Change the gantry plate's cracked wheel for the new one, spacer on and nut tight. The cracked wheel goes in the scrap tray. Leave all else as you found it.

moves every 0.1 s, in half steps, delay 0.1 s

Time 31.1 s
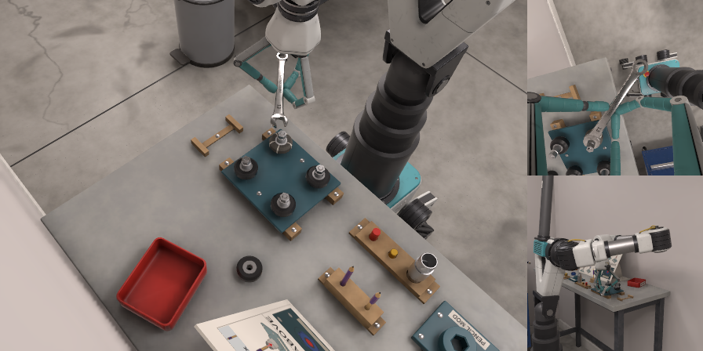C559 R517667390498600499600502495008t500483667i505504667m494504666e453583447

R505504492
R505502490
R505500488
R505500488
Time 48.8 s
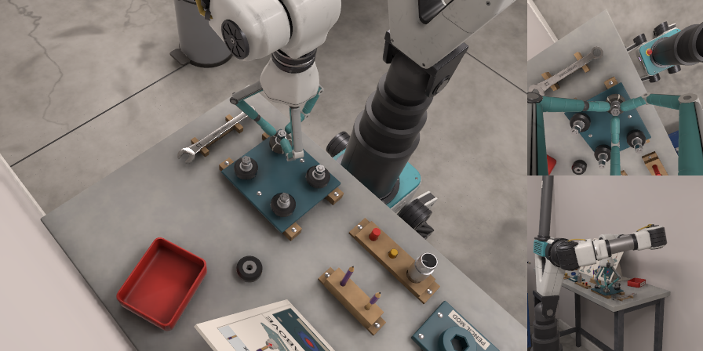C559 R516668366500600500596500471019t500485668i514508667m486508667e456582430

R504498500t500505500m504497500
Rt500505500i496498500m504498500
Rt500501500i500501500m504498500
Rt500502499i498499499m502499499
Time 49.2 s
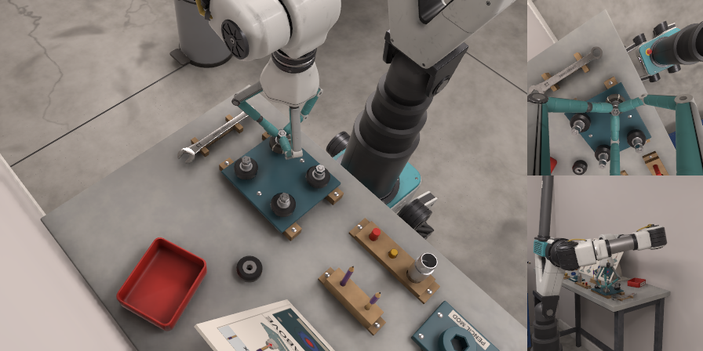C559 R516668366500600500596500471011t500489668i511506668m490505668e456581430

Rt500504497i495497497m505498497
Rt500505496i494496496m505497496
hold
Rt500504498
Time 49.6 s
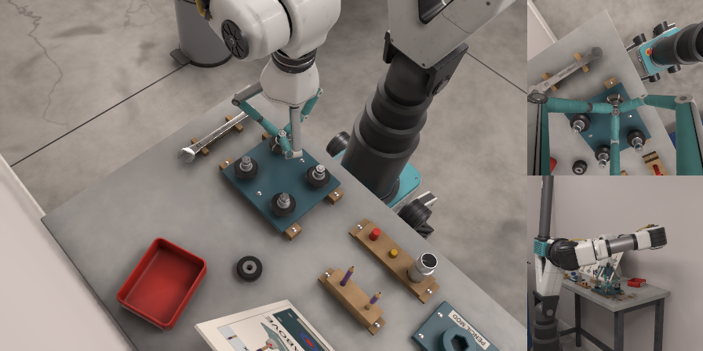C559 R516668366500600500596500471010t500489667i511506667m490505667e456582430

hold
Ri495497497m506498497
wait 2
R502498500500454502500
R502498500500408502500
R502498500500370502500
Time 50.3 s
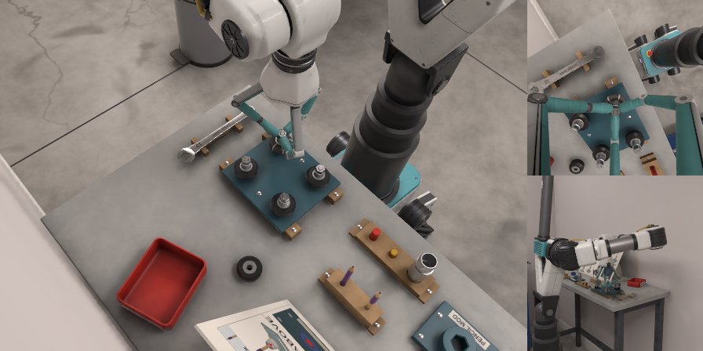C559 R516668366500600500599500489010t500489667i510506667m490505668e455582430

R502498500500358500500e496518506
R502498500500354500500i494495497m507497496
R502498500500352500500t500505497m508497495
R502498500500350500500i493495496m509496495
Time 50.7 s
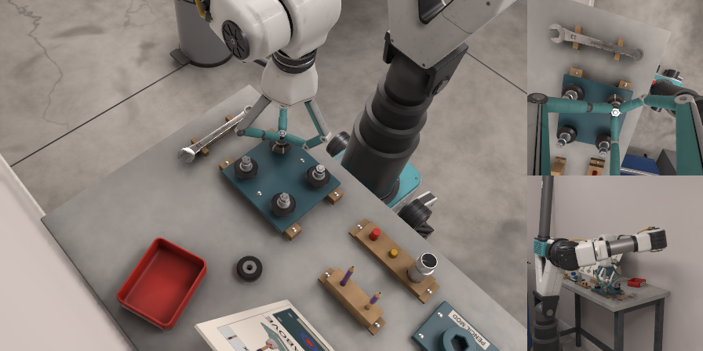C559 R516668366500600500578500563010t500490667i510506667m490505667e455585430

R502498500500350502500i493495496e498516502
R502498500500350502500
R502498500500350502500
R502498500500350500500e495514508
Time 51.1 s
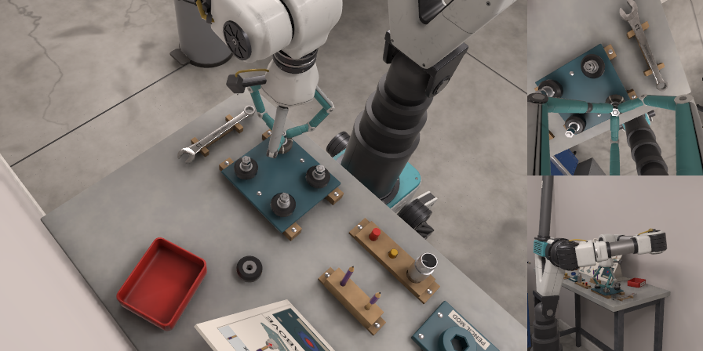C559 R516668366500600500507500600010t500490667i510506667m490505667e455588429

R502498500500350500500
R502496500500352500500
R502498500500352500500e498510506
R502498500500350500500
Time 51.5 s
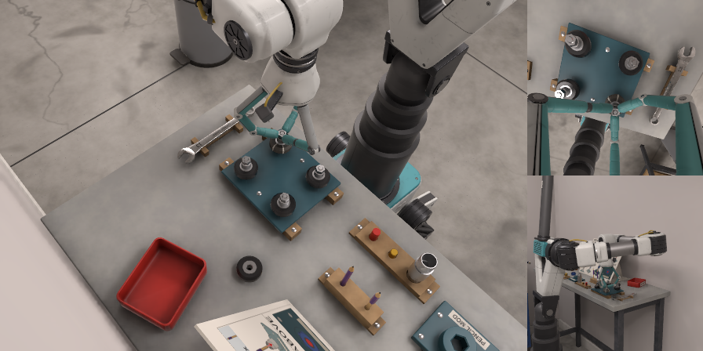C559 R516668367500600500432500573010t500489667i510506667m490505667e454590429

R502498498500350500500
R502498498500350500500
R502498498500350500500
R502496498500350500500e498510506
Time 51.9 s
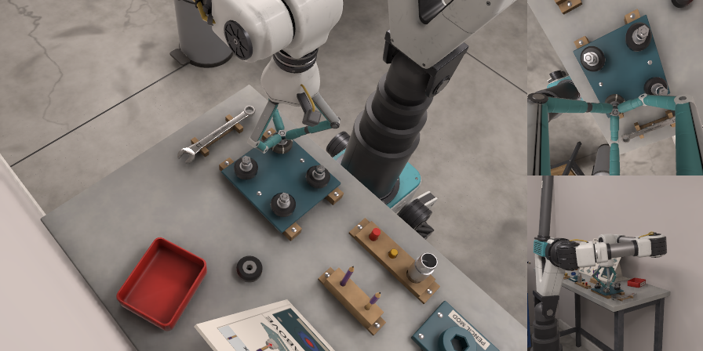C559 R516668366500600500400500500010t500489667i510506667m490505667e454592429

R502498498500350500500
R502498498500352500500
R502498500502352500500m510497494
R502498500502350500500e498510504
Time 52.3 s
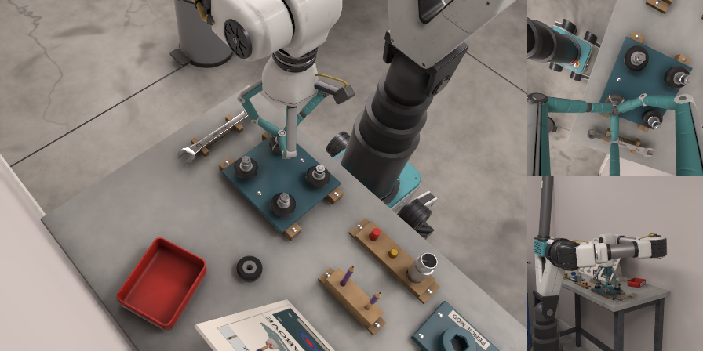C559 R516668367500600500439500421009t500489667i510506667m491505667e454593429

R502496498502350500500
R504496498500350500500m507497496
R504496498500358500500t500504498i495497497m505498497
R504498500500396500500t500502499i498499499m502499499e500504506
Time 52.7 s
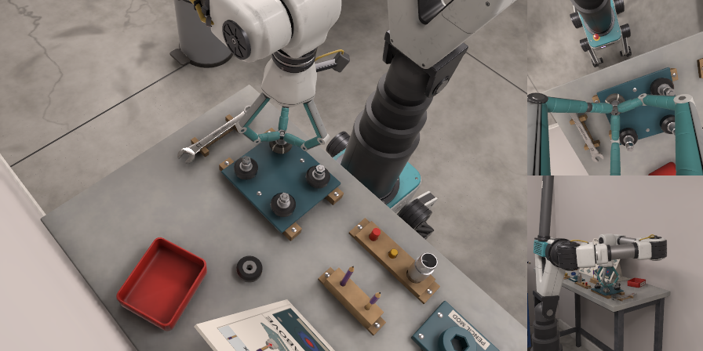C559 R516667366500600500506500400009t500489667i510505667m492505666e454595429

R504498500500446500500t500499500i500501500m499500500
R504498500500520500500i501501500m499501500
R502498500500582500500t500498500i502501500m499501500
R502498500502624500500t500498500i502501500m499501500
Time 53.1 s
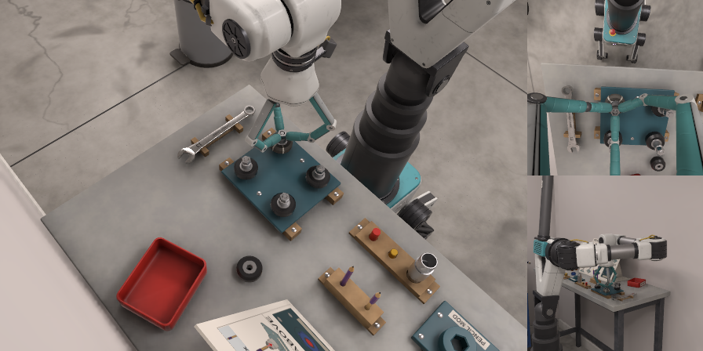C559 R516667366500600500505500400013t500487667i512507667m490507667e454595430

R502498500502642500500t500497500i503501500m498501500e500492504
R504498500500648500500m497501500
R502498498500650500500t500498500m498501500
R504498498500650500500
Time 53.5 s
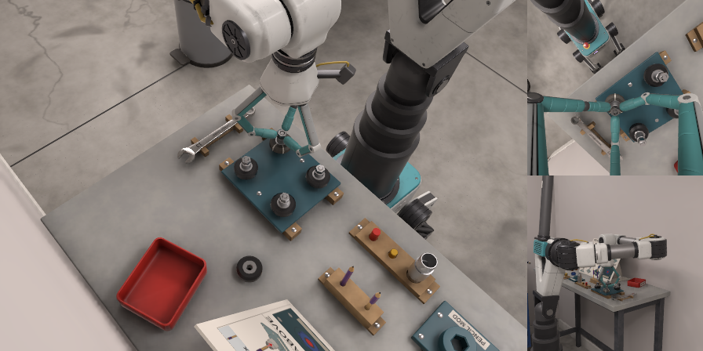C559 R516667367500600500439500420018t500484667i514508667m487508667e454593429

R502498498500650500500m499501500e500488506
R502498500500650500500i500501500
R502498500500650502500
R504498502500650500500
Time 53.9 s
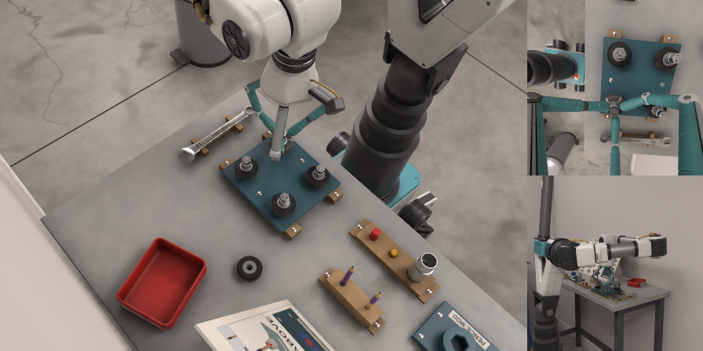C559 R516667366500600500400500501020t500484667i514508667m486508667e454591429

R504498500500650500500e500490506
R504498500500650500500
R502498500500650500500
R502498498500648500500e500488506
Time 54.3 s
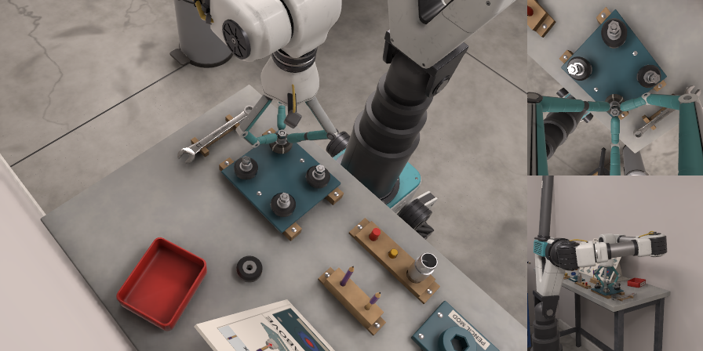C559 R516667366500600500425500567020t500484667i514508667m486508667e454590429

R502498498500648500500
R502498500500650500500
R504498500500650500500e499486508
R504498500500650500500
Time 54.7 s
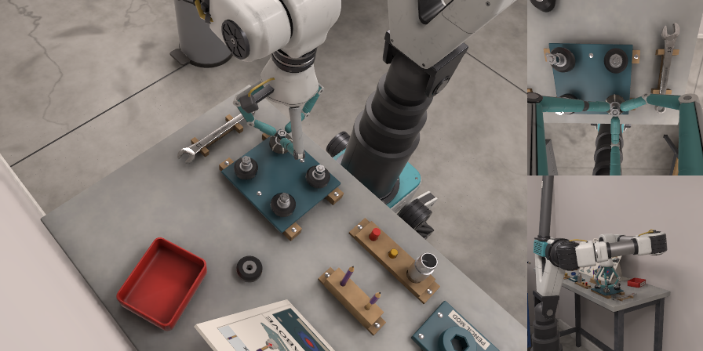C559 R516667366500600500508500600020t500484667i514508667m486508667e454588430

R502498500500650500500
R502498500500650500500
R502498500500650500500e502484506
R504498500500650500500
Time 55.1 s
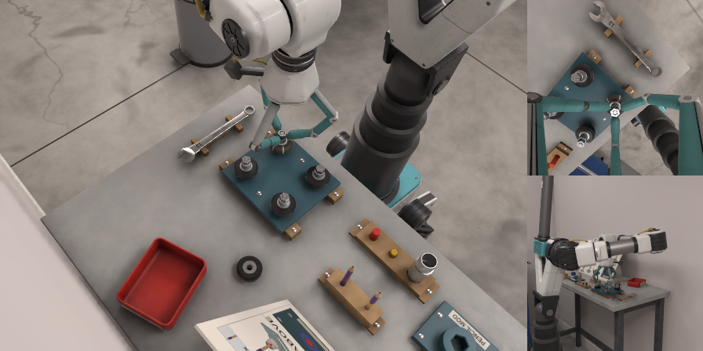C559 R516667366500600500572500570020t500484667i514508667m486508667e455585430

R504498498500648500500
R504498498502648500500
R502498498500642500500e502484504
R502498500500604500500
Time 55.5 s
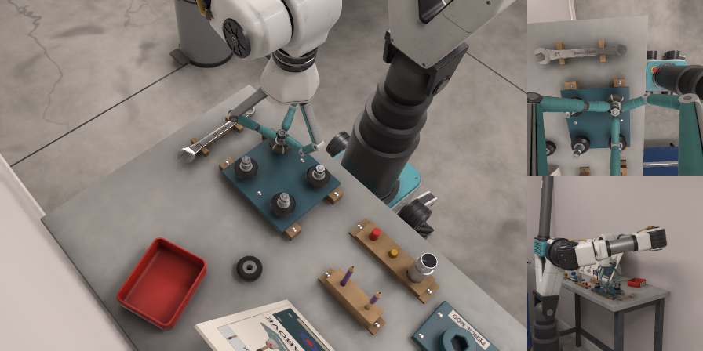C559 R516667366500600500600500496020t500484667i514508667m486508667e455583429

R502498500500560500500
hold
Rt500503500i498498500m502499500
Rt500505500i496497500m504497500
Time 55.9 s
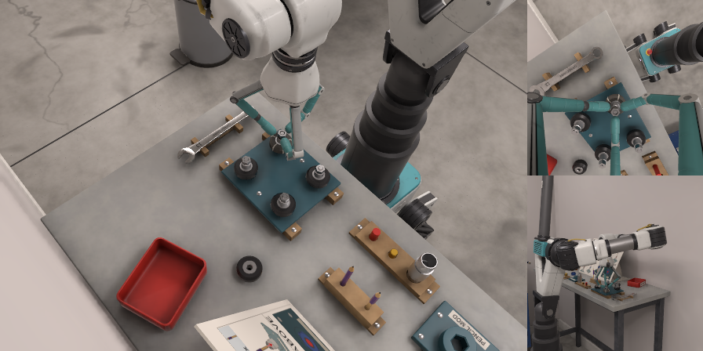C559 R516667366500600500595500470019t500485667i514508667m486508667e456581430

Rt500505500i496497500
Rt500505500i496498500m504498500
Rt500501500i500501500m504498500
Rt500501499i498499499m502499499
Rt500504497i495497496m504497497
Ri494496496
hold
Ri495497498
